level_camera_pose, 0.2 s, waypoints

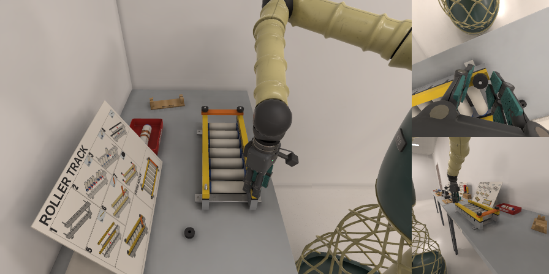R 154 560 476, -1 100 0, -61 -1 -79, 37. Base. Camera 665, 1 63 77, 100 -2 0
R538640369499600500439499421037 B500500500

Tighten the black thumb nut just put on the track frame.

R539640369499600500478500402037
